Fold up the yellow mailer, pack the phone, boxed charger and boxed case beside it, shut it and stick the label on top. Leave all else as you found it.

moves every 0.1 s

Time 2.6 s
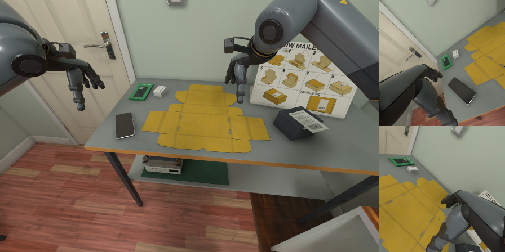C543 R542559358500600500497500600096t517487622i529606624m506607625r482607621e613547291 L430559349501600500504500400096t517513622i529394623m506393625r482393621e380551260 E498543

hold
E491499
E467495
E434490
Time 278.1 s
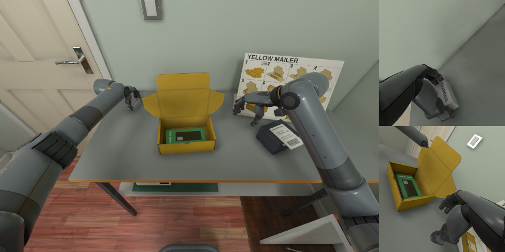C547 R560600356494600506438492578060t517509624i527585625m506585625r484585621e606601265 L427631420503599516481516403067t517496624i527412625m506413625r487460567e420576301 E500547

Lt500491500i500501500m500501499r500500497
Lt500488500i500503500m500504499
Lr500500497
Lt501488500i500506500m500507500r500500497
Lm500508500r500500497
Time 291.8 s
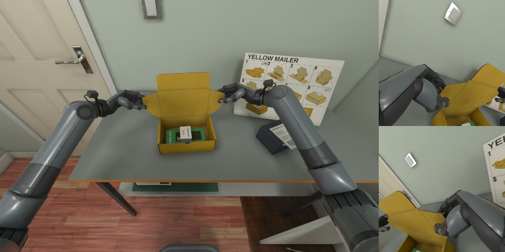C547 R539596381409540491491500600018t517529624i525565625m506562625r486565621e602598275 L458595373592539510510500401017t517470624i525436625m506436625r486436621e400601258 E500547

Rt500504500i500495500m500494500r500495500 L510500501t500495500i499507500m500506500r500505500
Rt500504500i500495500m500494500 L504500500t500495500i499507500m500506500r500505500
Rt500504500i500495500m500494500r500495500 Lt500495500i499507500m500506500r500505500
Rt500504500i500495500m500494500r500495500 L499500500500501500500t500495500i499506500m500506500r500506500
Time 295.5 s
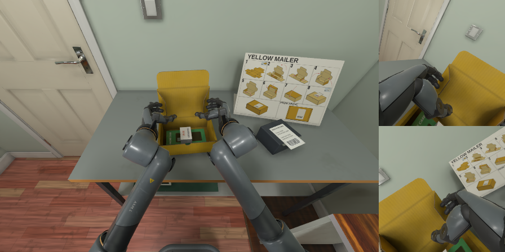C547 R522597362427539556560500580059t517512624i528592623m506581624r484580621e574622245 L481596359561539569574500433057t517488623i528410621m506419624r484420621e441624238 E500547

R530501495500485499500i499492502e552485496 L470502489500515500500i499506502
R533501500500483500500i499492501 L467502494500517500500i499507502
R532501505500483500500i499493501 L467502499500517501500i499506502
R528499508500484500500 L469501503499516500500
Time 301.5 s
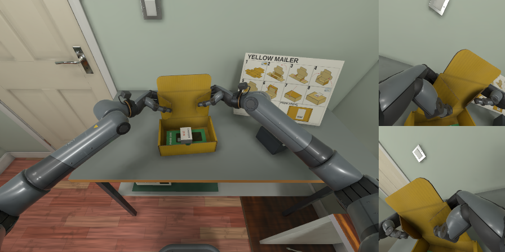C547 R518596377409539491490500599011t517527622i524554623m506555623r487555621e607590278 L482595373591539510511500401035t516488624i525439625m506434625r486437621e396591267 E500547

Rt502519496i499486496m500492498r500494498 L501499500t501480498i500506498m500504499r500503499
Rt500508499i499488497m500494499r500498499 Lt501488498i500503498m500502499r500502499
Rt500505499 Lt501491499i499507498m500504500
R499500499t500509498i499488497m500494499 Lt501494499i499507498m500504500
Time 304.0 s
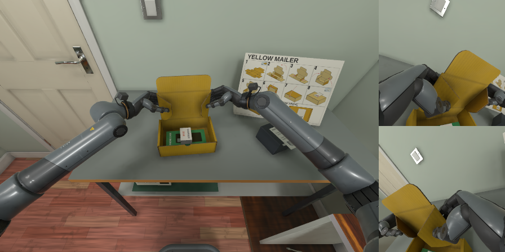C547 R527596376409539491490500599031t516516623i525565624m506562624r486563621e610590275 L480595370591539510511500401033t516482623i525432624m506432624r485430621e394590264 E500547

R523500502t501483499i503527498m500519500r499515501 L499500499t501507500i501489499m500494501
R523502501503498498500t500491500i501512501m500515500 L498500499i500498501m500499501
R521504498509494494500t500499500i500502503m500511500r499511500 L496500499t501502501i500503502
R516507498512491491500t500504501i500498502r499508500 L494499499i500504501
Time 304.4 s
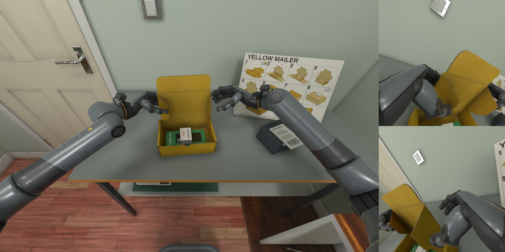C547 R536597376412546489484492598060t517505623i527583624m506580624r485578621e611589273 L479595370591539510511500401043t517487623i526427625m506428625r485429621e393589264 E500547

R509511499513490490500t500505500 L491499499t501499501
R502515501513491490500t500505500 L487500499t500497500
R498518503514491489500t500505500 L484501499t500496500i500501500
R496520504514491489500 L481500499t500496500
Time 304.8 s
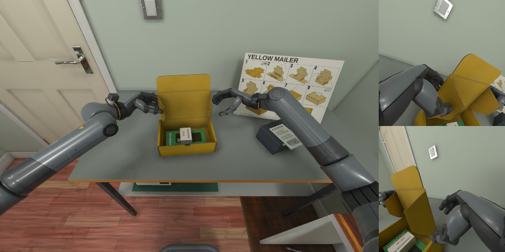C547 R538605376422561487467477591055t517510623i527582625m506582624r484582621e609591275 L473595369591539510511500401040t517485624i526429625m506429625r485429621e389585262 E500547

R496521504513491490500 L478500498t500497500
R496521503513491490500 L478494495500500503500t500498500
R496520503513491490500 L481484492500499510500t499497500
R496520503513491490500 L486475491500499515500t499496500
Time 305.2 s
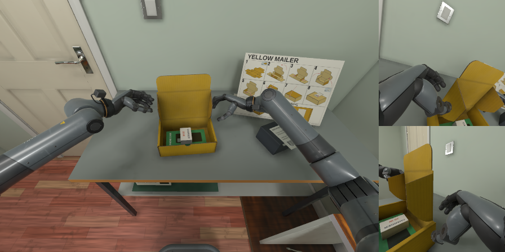C547 R536615378434574490450466580054t517512623i527582625m506582624r484582621e605592278 L464591367587548511512502401037t517482624i526429625m506429625r485429621e384576258 E500547

R495521502513491490500 L494469493500499517500t500495500
R493521500511493492500 L502466496500499518500t500496500
R492519497507496495500 L507465499500499518500
R491517494503498498500 L510465499500500517500e502475521
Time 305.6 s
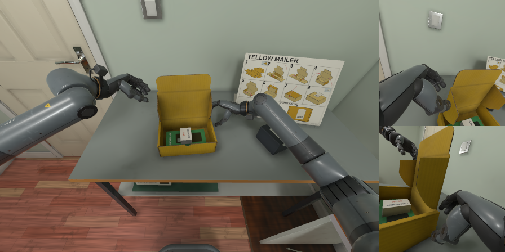C547 R533624377442582495440461570054t517512623i527582625m506582624r484582621e601594280 L465577365571569512512505401032t517478624i526429625m506429625r485429621e382566261 E500547

R491514492 L511464499500500517500e504476523
R492510494 L511464498500499518500e508478527
L511466499500499518500e510479528
L514471500500499517500e515483532
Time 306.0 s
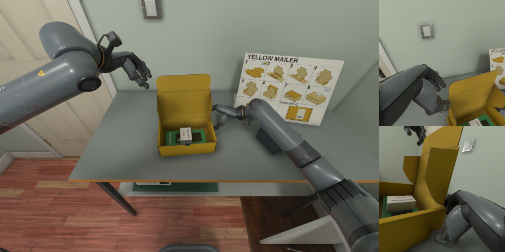C547 R531627376442582495439461569054t517512623i527582625m506582624r484582621e600596279 L469562365550586513512508401032t517478624i526429625m506429625r485429621e385555273 E500547

L520477501500499517500
L526484501500500518500
L532491501500500518500
L536496502501499518500
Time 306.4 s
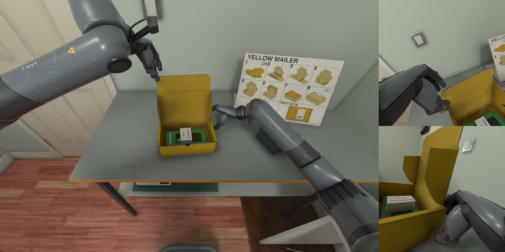C547 R531627376443582495439461569054t517512623i527582625m506582624r484582621e600596278 L480557365525596513510511401032t517478624i526429625m506429625r485429621e396550289 E500547

L537499503501499518500
L535500503500499517500
R500500499 L533500502500499515500
L524500501501500511500
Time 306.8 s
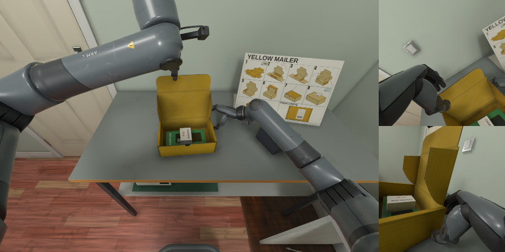C547 R531627375442582495439461569054t517512623i527582625m506582624r484582621e600596278 L494557367501599513509513401032t517478624i526429625m506429625r485429621e414545304 E500547

L510500500501500505500
L501500499500500501500
hold
hold
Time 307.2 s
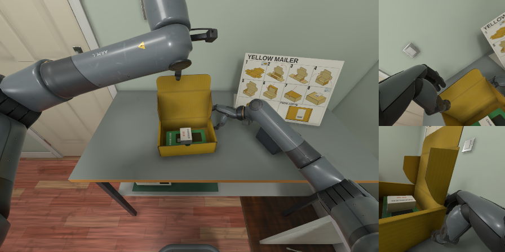C547 R531627376443582495439461569054t517512623i527582625m506582624r484582621e600596278 L495557367499599514508514401032t517478624i526429625m506429625r485429621e418543306 E500547

L500508504498500500500t500495500i499506500m500505500r500505500
L500515507497500500500e500502500
L499518508497500499500t500495500i499506500m500505500r500505500
L498517508497499499500t500495500i499506500m500505500r500505500
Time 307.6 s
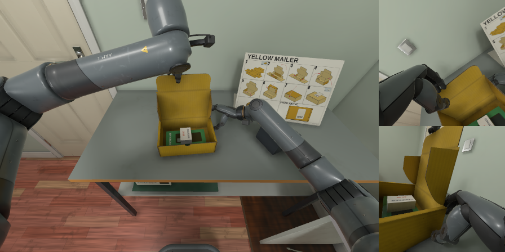C547 R531627375442582495439461569054t517512623i527582625m506582624r484582621e600596278 L495563369499600510509510401021t517473624i525435625m506434624r486434621e417544306 E500547

L499518508497499500500t500495500i499506500m500505500r500505500
L499516507497500500500t500495500i499506500m500505500r500505500
L499516504t500495500i499506500r500506500
Lt500495500i499506500r500505500
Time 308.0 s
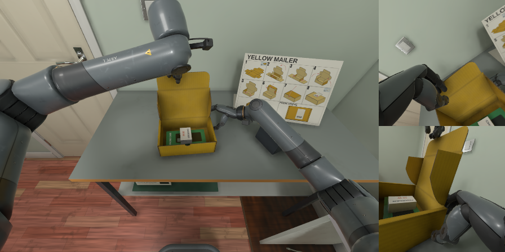C546 R531627376442582496439461569054t517512623i527582625m506582624r484582621e600597279 L495565372499600510509510401010t517467624i524443625m506437624r486440621e418546307 E500547

Lt500495499i499507499m500504500r500506500
Lt500495499r501506500
Lt500495500r501506500
Li500501500m500504500
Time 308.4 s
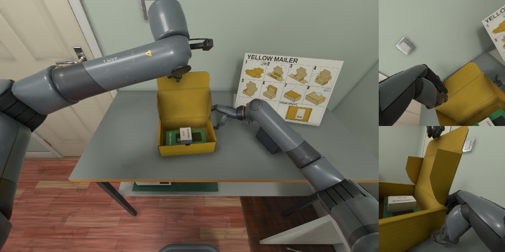C546 R531627376442582495439461569054t517512623i527582625m506582624r484582621e600597279 L495565372499599510509510401002t517461624i524448624m506438624r487447621e418546307 E500547

Lt500497500
L500516500496500499500t500496500
L500516497503500500500t500495498i500503499m500501500
L501516493510500501500t502486495i499509497m500503499
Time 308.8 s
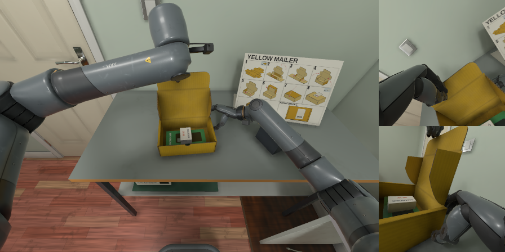C546 R531627376442582495439461569054t517512623i527582625m506582624r484582621e600596279 L495565371498598518509518402000t516459623i524447625m506438624r487449621e417546306 E500547

L501516491514500501500t502483493i499511496m500505499
L501515491515500501500t501492497i499506497m500504499
L501504491517500501500t501499500i500503499m500499501
L501502489518500501500
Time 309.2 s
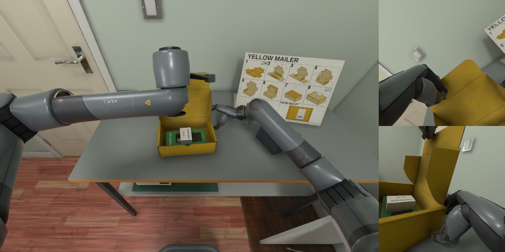C547 R531627375442582495439461569054t517512623i527582625m506582624r484582621e600596278 L495569367496591542509542410000t516457623i524447625m506441624r487449621e413551303 E500547

L501503488518500502500e494504496
L501506489518500502500t501498499
L502507489518500502500
L502508489518501502500i500503499
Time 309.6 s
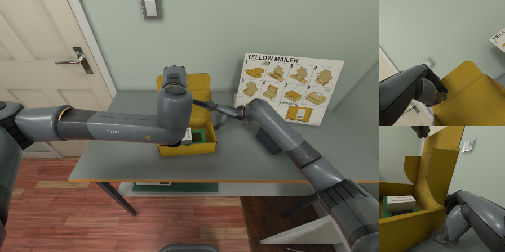C547 R531627375442582495439461569054t517512623i527582625m506582624r484582621e600596278 L496571364493576565507565425000t516458623i524448625m506440624r487449621e411554302 E500547

L501508489518501502500
L501509489519500502500
L501510490518500501500e504509501
L501512492518500501500
